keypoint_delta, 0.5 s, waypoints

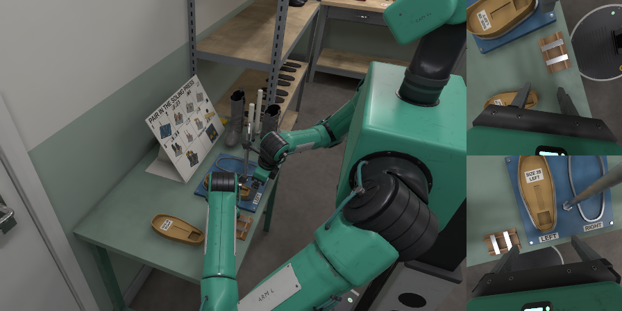R 121 806 835, -17 97 16, 41 -8 91, 110. L -1 811 673, 0 97 22, 63 17 -76, 56. Base. Camera 906, 3 63 78, 100 -4 0

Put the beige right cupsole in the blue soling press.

R394507441501497488498507489 L489540425542487526510507491 B500500500
